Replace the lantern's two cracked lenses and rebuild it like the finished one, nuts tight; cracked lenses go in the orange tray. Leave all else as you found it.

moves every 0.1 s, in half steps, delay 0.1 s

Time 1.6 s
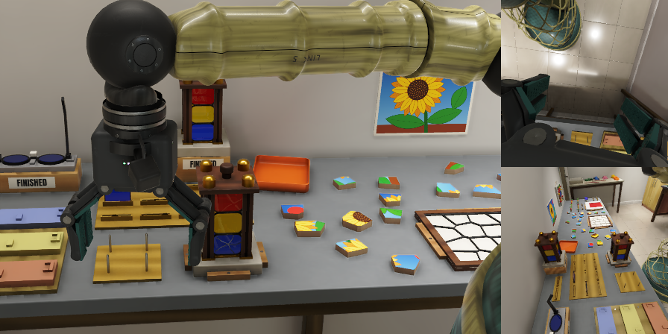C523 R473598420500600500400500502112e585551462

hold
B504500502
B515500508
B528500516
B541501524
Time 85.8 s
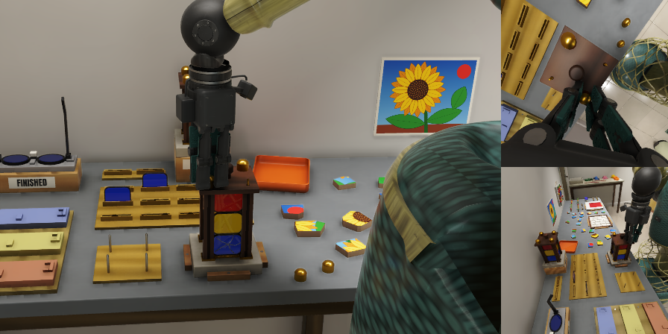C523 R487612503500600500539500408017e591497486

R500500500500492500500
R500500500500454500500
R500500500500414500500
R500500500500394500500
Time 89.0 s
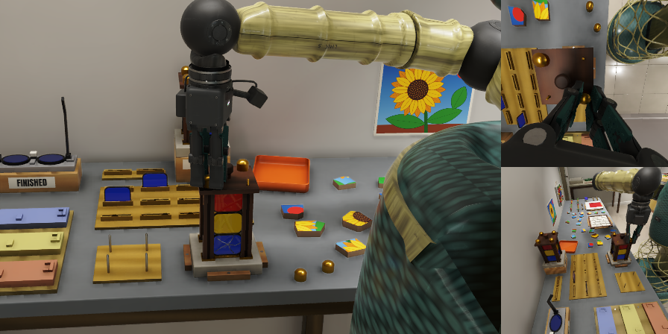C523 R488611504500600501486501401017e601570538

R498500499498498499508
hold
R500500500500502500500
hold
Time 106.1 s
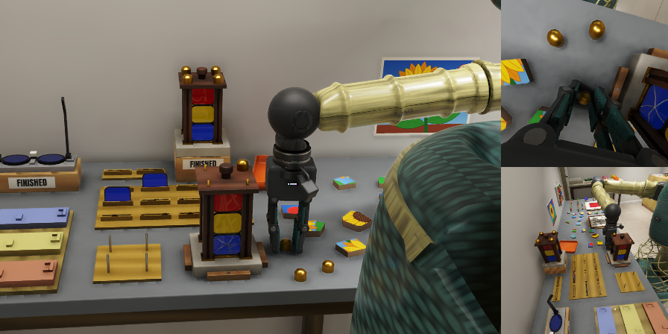C523 R521650524500600500400500493028e639583542

R500496500
R500472500
R500448500
R500434500500502500500e503470495
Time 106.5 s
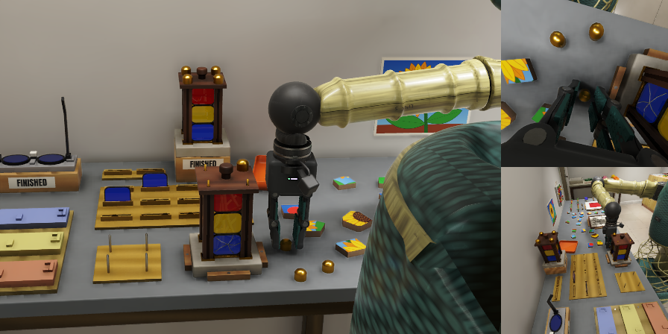C523 R521646524500600500400500493028e639581542

R498432499500510500497e503470495
R499440502498538499500e499464493
R497450501498568499500e497460492
R498460499501590498500e498456490
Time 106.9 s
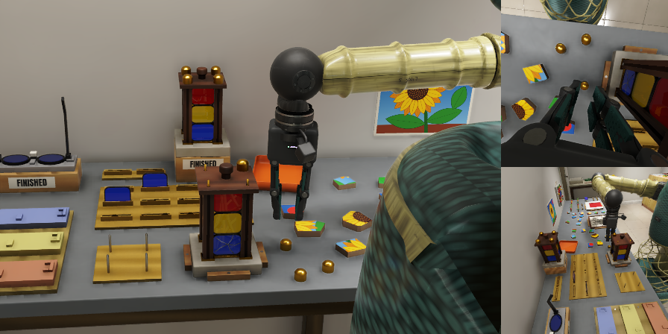C523 R521633524500600500401500513025e640574540

R498466499501600498500e501454489
R498466499500604500500e499456488
R498466499500604500500
R497470501500604500500
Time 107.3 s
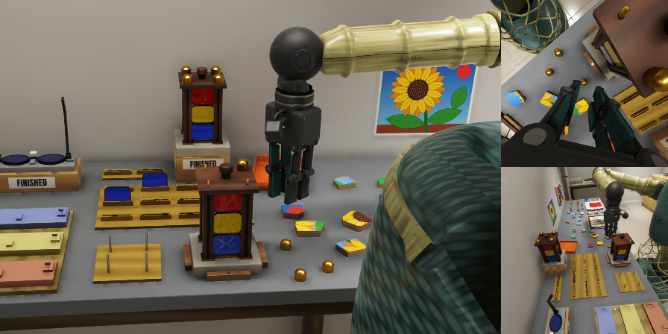C523 R520625524500600500436500577025e639564538

R496468500500606500500
R496468500500604500500
R496468500500604500500e495452482
R494468499500604500500e494454481
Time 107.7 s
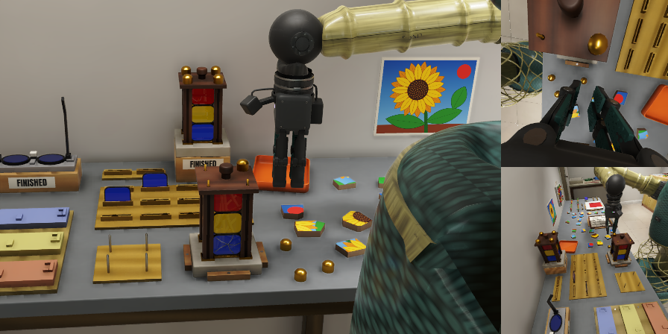C523 R520618524500600500509500600025e639552534

R494468499498604499500
R494468499500606500500
R492468498500604500500
R492470498500604500500
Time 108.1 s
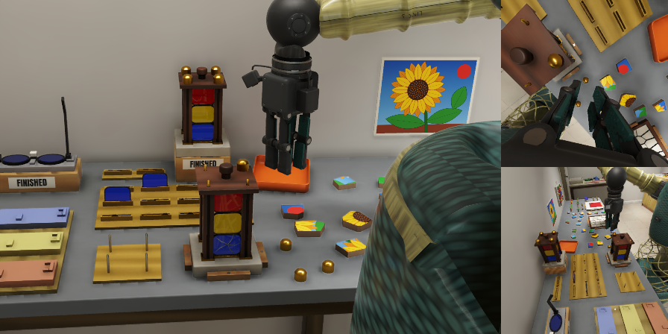C523 R518611524500600500577500564025e638541529

R489470499501604498500e485444468
R486470497501604498500
R483474498500604500500
R479476498500604500500
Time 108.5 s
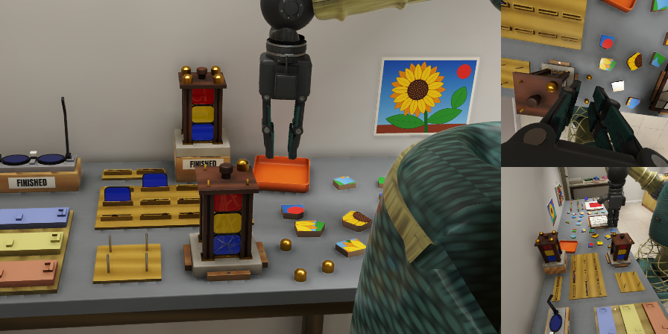C523 R516605523500600500600500490025e634528522

R477480497500604500500
R473486496500604500500
R470490497500604500500e455448456
R469496496501604498500e451450454
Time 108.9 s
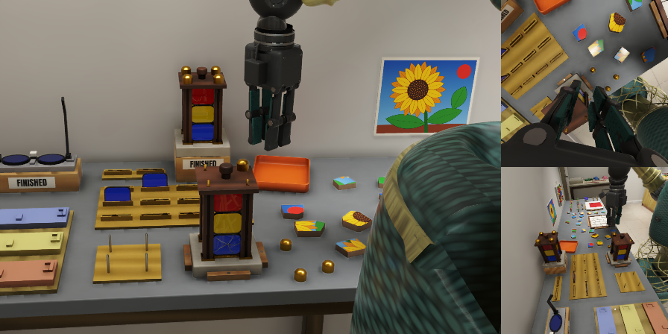C523 R510601523500600500563500422025e627514512

R469498496500600500500
R473502496500578500500
R479506497500552500500e452456447
R483508498500540500500e432432408
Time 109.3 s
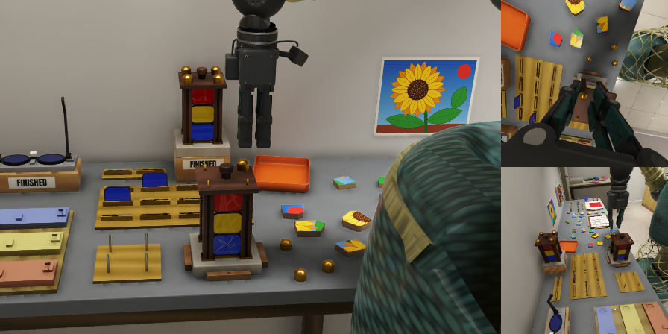C523 R504601522500600499503499400025e616505503

R482508496503536499500e420430391
R486516497503526499500e435456419
R495524502502514501500e458482459
R500518504e483494485
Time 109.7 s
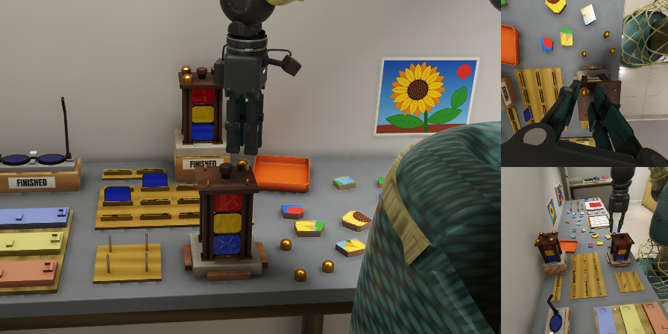C523 R500604521501600500480500402025e601493484

Re496498496
R499498497500500500500
hold
R500504500
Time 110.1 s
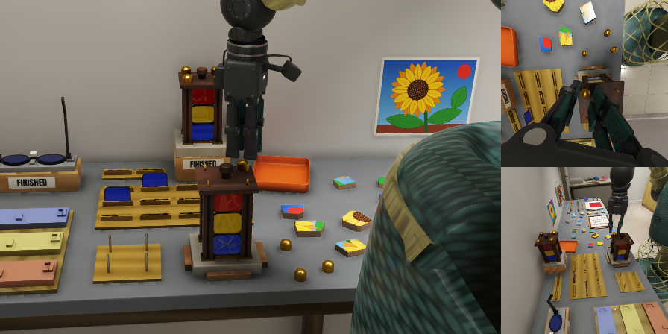C523 R500606521500600500479500402025e599492482

R497514496
R496524494
R497528496e485504499
R498524499e486504497
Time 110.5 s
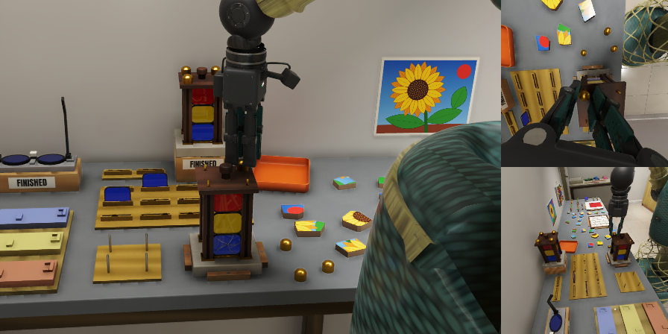C523 R500610521500600500479500402025e597493483

hold
hold
R500500500500500500483
hold
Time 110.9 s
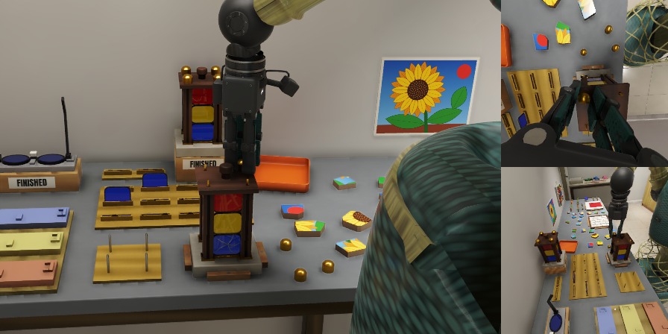C523 R500612521500600500479500402025e596493482

R500500500
hold
R498500499500490500500
R498500499500452500500
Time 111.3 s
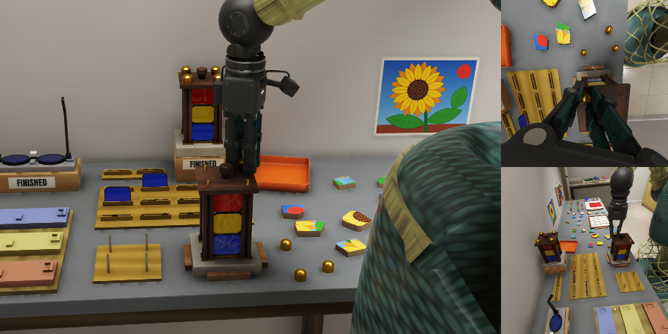C523 R500612521500600500480500402017e596493483

R499500497499414502500
R498500499499396502500
R499500497497392501500
R499500497497390501500
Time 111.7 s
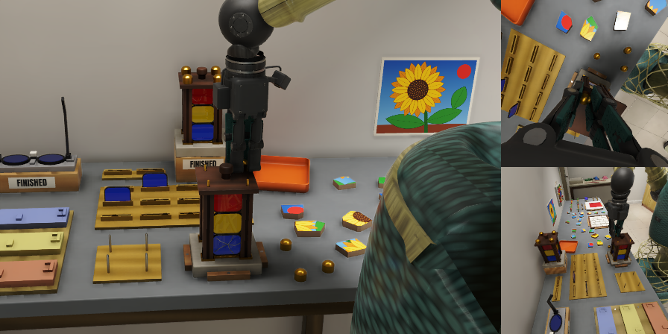C523 R500612521500600501541501409017e602499493

R499500497497392501500
R497500496497394501500
R497500496497394501500
R497500496497394501500
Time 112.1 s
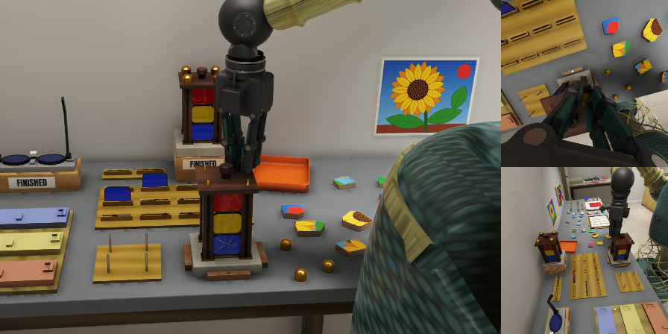C523 R500612521501600501594500466017e610510507

R499500497497392501500
R499502497497392501500
R497502496497394501500
R496500498499394502500
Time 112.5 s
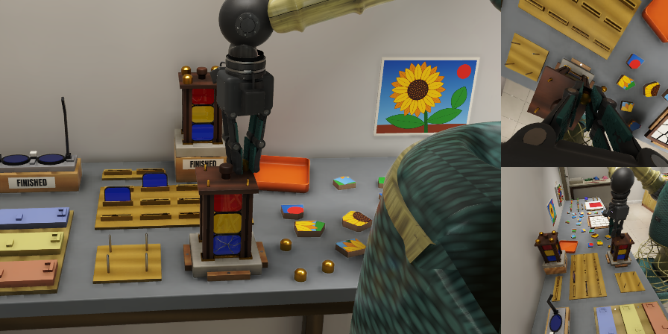C523 R500612521500600501590499544017e616522518

R496500498499394502500
R497500496497392501500
R497502496497394501500
R497502496497392501500
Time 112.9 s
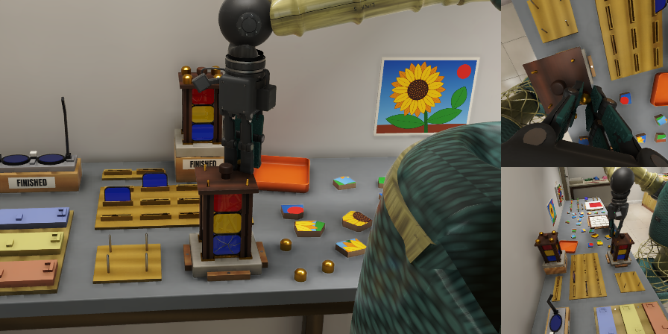C523 R500612521500600501532499595017e618533525

R497502496497392501500
R497502496497394501500
R497502496499394502500
R497502496499392502500
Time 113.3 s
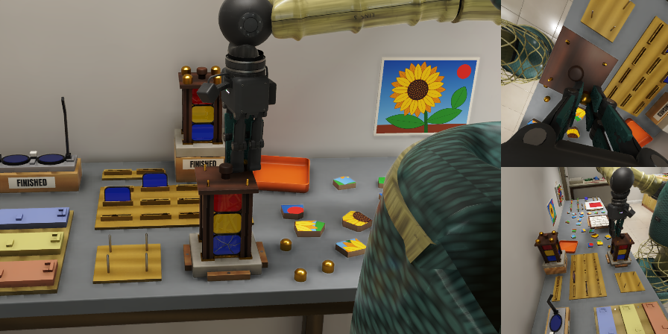C523 R500612521500600501455500589017e619544531

R497500496497392501500
R497500496497394501500
R497500496500394500500
R497500496499392502500
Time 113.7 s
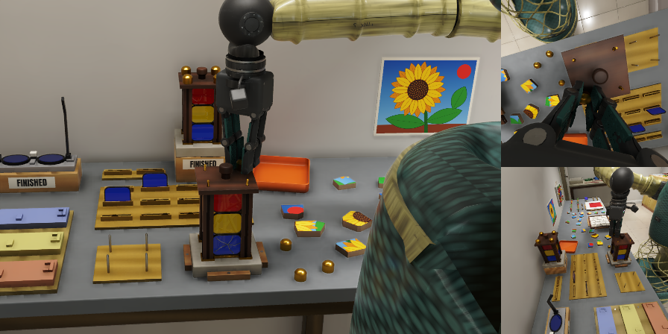C523 R500612522500600500405500530017e619553535

R496500498499394502500
R496500498499394502500
R496500498499394502500
R496500498499392502500e496540512
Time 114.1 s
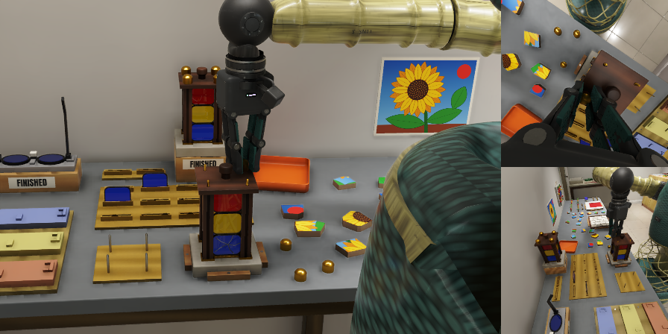C523 R500612522500600500412500453017e619560538

R496500498499392502500
R498500499499394502500
R498500499499404502500
R496500498500442500500
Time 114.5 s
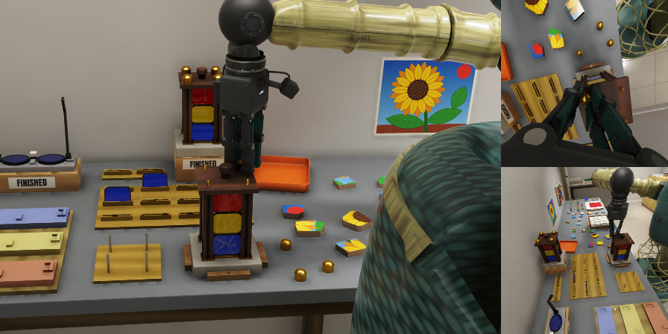C523 R501612522500600500471500404017e618568540

R496500498500480500510
R496500498500496500508
hold
hold
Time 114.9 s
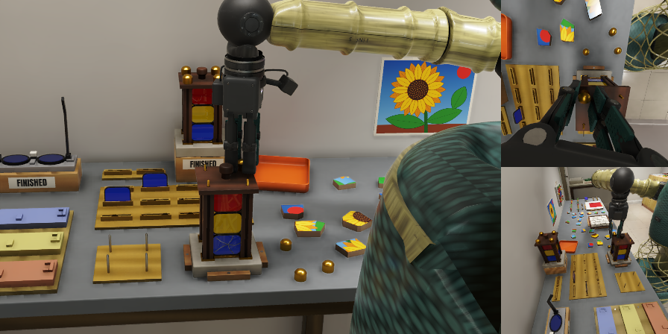C523 R500612522500600500487500401025e618569540

hold
hold
R499480497500516500500
R496462494500536500500e498478495
R496470496500564500500
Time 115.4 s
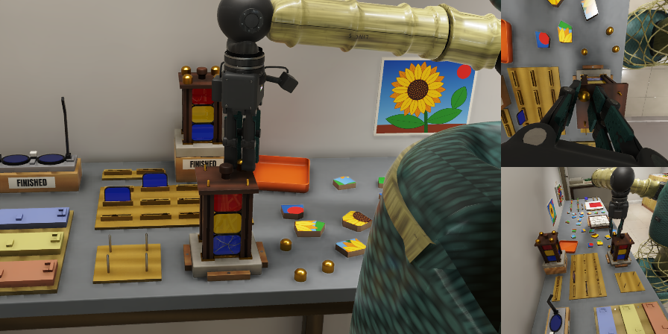C523 R500609521500600500479500402025e617568540

R498490499500590500500
R502500501500600500500
R502498501500602500500
R500498500500604500500
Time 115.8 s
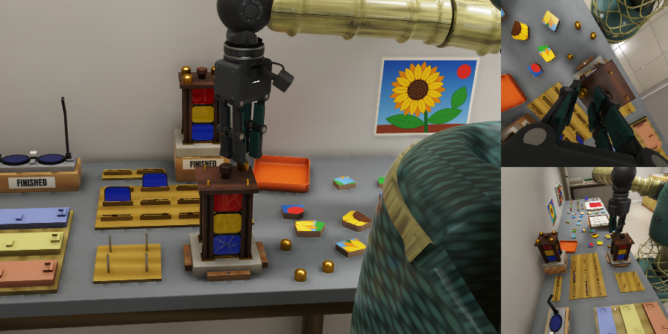C523 R500607521500600500423500436025e618561538

R500500500500606500500e503470490
R501500498500608500500
R500500500500608500500
R498498499500608500500
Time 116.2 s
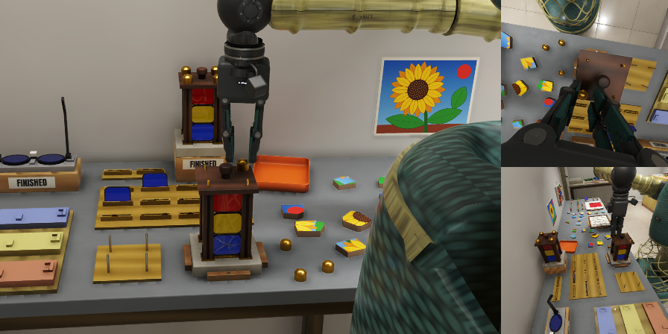C523 R500607521500600500401500510025e619554535

R498500499500606500500
R500500500500606500500
R502498501500606500500
R500498500500608500500
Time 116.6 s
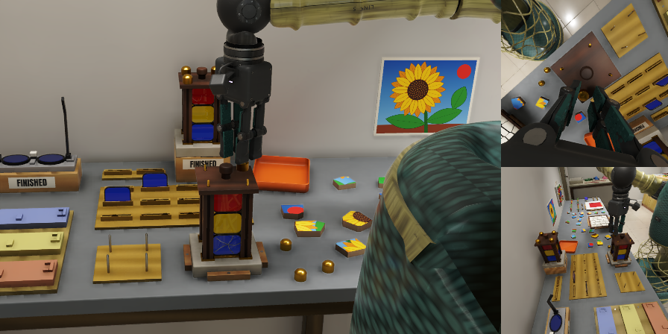C523 R500607521500600500439500579025e619544531

R500500500500608500500
R500500500500608500500
R502498501500608500500
R500498500500606500500
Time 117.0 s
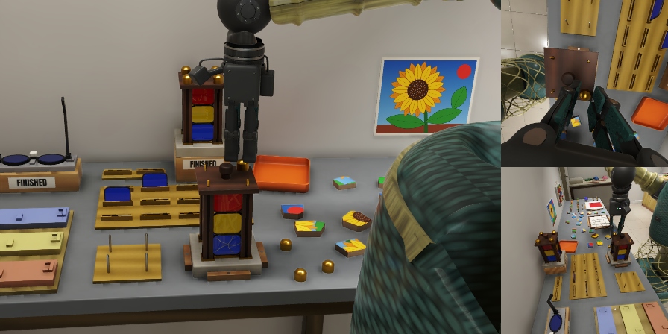C523 R500607521500600500515500599025e618533526

R500498500500606500500
R500500500500606500500
R501500498500608500500
R500498500500608500500
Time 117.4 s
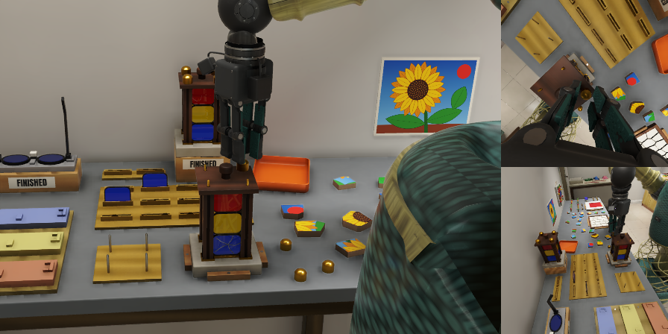C523 R500607521500600500582500557025e617522518

R500498500501606498500
R500498500501608498500
R500498500500608500500
R500498500500606500500
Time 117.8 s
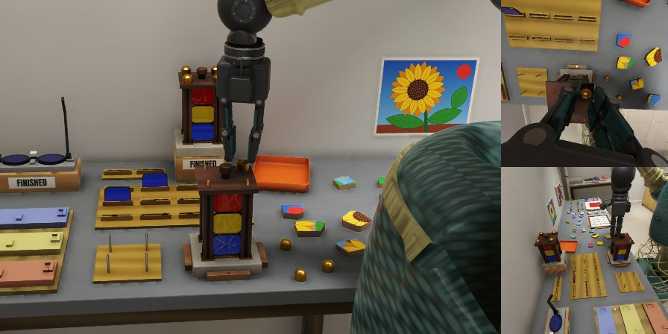C523 R500607521500600500598500480025e612510507

R502500501501606498500
R500500500501608498500
R500498500502608501500
R500498500502606501500
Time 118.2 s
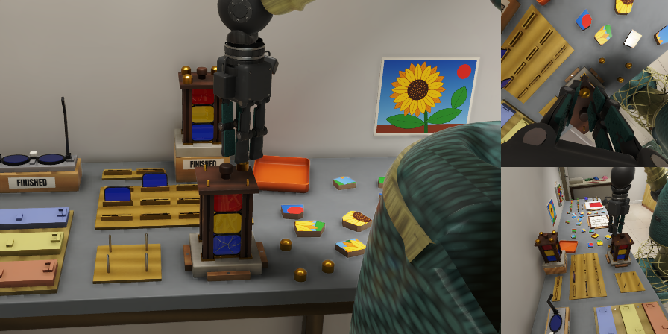C523 R500607521500600500553500415025e605499494

R502500501500604500500
R499510502500584500500
R500524500500556500500
R500526500500528500500
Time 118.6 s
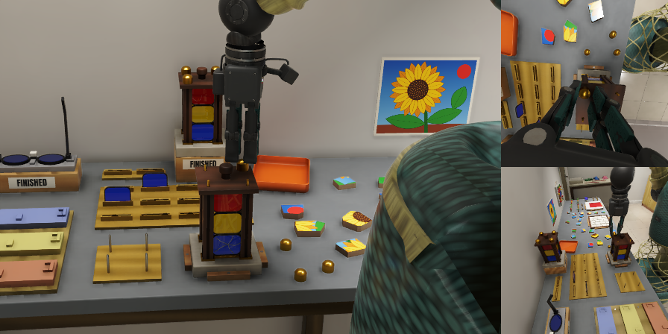C523 R500608521500600500487500401025e596491480

R500518500
R500508500
hold
hold
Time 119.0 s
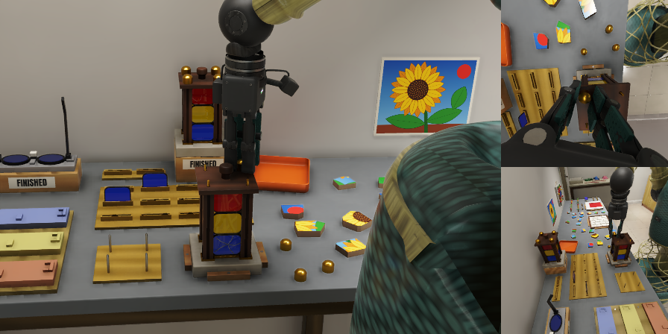C523 R500612521500600500480500402025e593491479

R501500498
R503502499500500500484
hold
R500500500
hold
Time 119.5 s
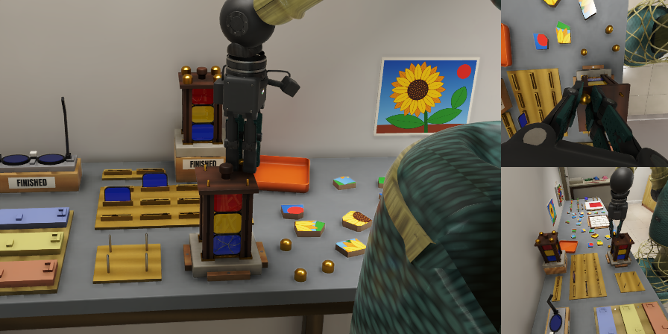C523 R500612521500600500480500402017e593491479

R498500499500494500500
R498500499500456500500
R498500499500416500500
R498500499500398500500
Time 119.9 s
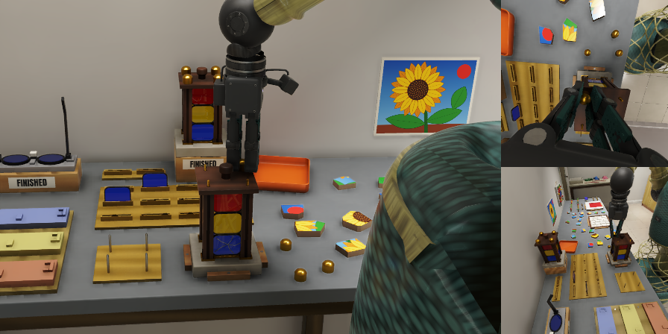C523 R500612521500600500502500400017e595493482

R499500497500394500500
R499500497497394501500
R498500499497394501500
R498500499497394501500
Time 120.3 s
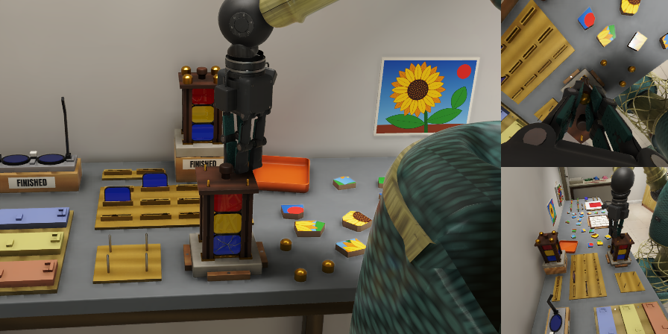C523 R500612521501600501572500431017e605501497

R496500498497394501500
R497500496497394501500
R499500497497394501500
R499502497497392501500
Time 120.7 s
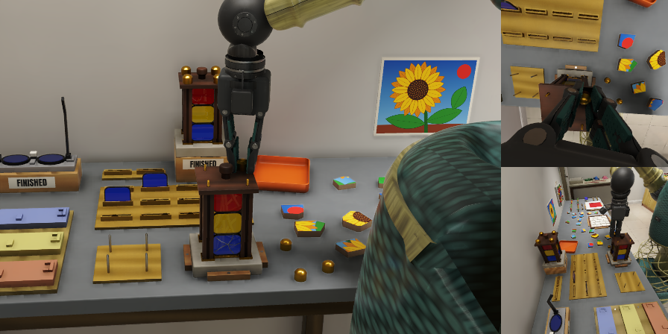C523 R500612521501600501600499503017e612513510

R499502497497392501500e520554546
R496502498497394501500
R496500498499394502500
R496502498499392502500
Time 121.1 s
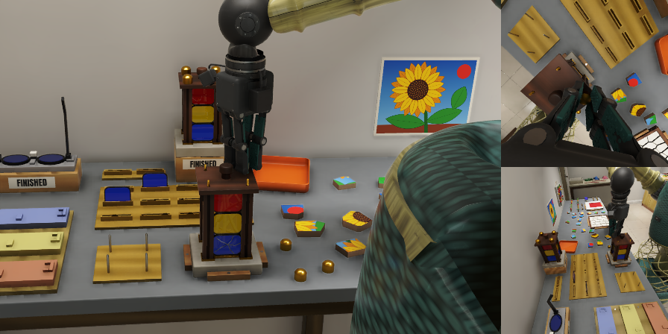C523 R500612521501600501568499574017e616524520

R499502497497394501500
R497500496497394501500
R497500496497392501500
R497502496497394501500
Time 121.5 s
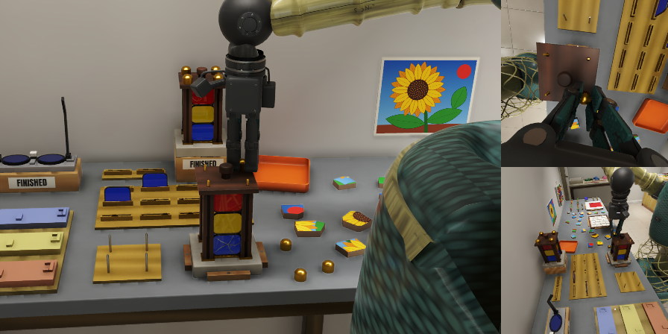C523 R500612521500600501495499600017e618535527

R499502497497394501500
R497502496497394501500
R497500496499394502500
R497500496499392502500
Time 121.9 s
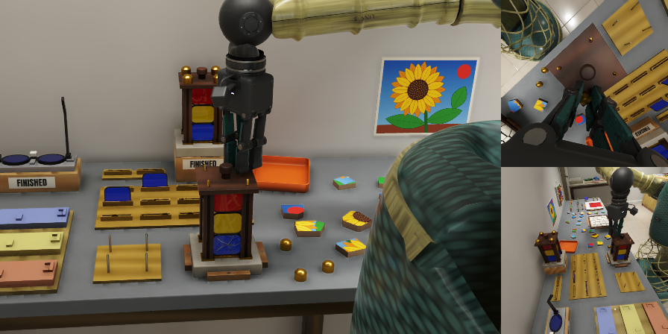C523 R500612522500600500425500567017e619546532

R496500498497392501500
R496500498498394499500
R497502496499394502500
R499502497499394502500
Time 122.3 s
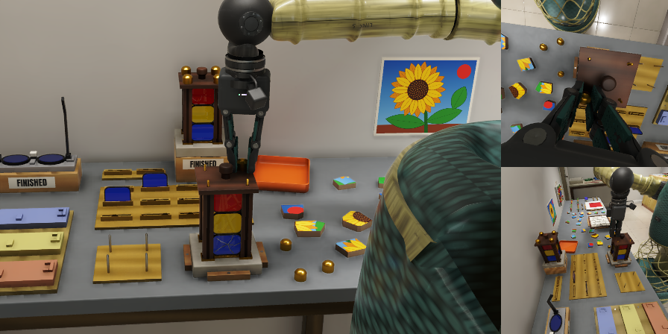C523 R500612522501600500400501493017e619554536

R496500498499394502500e496544513
R496500498500394500500
R498502499499392502500
R498502499499392502500
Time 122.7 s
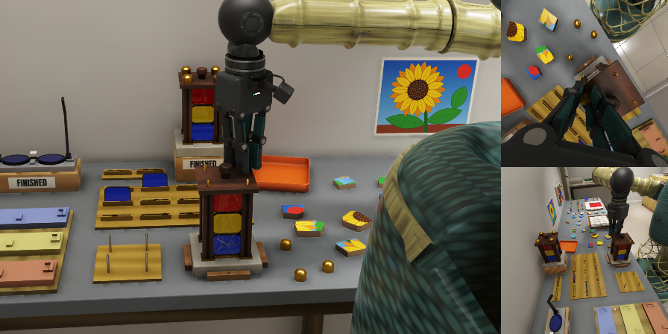C523 R500612522501600500435501424017e619563538

R496500498499400502500
R496500498500438500500
R496500498500478500510
R498500499500496500508
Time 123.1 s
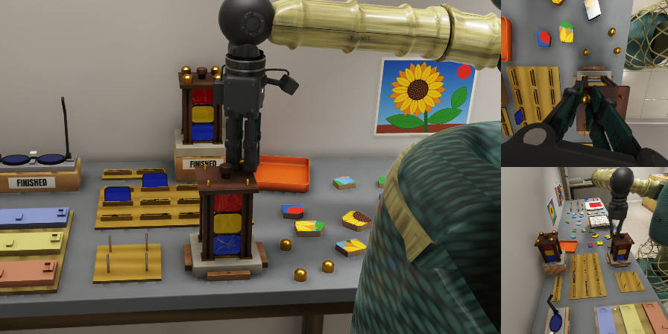C523 R501612522500600500487500401017e618568540

hold
hold
R499500497
hold
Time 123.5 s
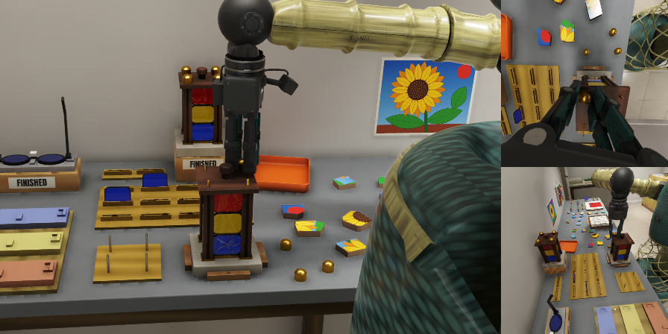C523 R500612522500600500487500401025e618568540

R500500500
hold
hold
R493478496500516500500
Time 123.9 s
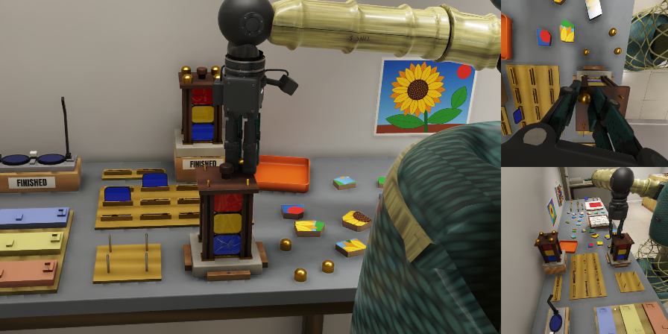C523 R500612522500600500487500401025e618568540

R487460494500536500500e486476493
R491468496500564500500
R498492499500590500500
R502500501500602500500
